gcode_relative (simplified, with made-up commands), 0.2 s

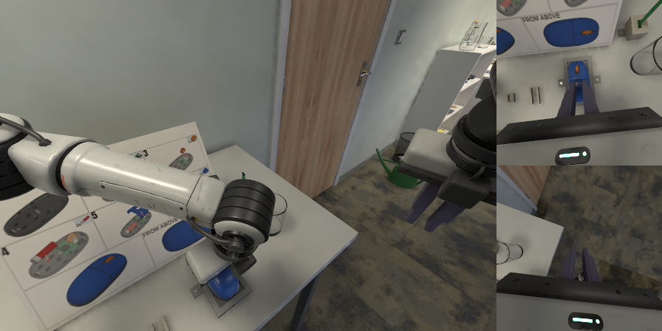R 406 -286 1047, 25 -22 -94, -63 -77 1, 15. L 388 70 903, 26 23 -94, 66 -75 0, 15. Base. Camera 157 3 1331, 81 3 -59, 3 -100 0

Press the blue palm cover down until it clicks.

T2 G91 G1 X0.0 Y0.0 Z-3.1
